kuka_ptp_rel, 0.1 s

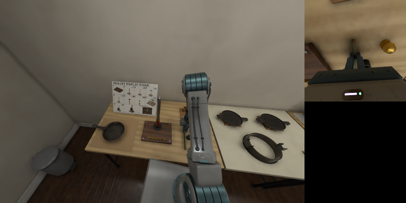R joints -15 51 -19 112 26 35 155, 470 -7 14, -23 -1 -97, 4 -100 0, 9. Torso joints 582. Base. Camera 3 168 792, 68 15 -71, 22 -98 0

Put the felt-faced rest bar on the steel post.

PTP_REL {A1 -0.34, A2 -0.83, A3 -0.38, A4 0.34, A5 -0.38, A6 0.53, A7 0.05}
GRIP(0.0)
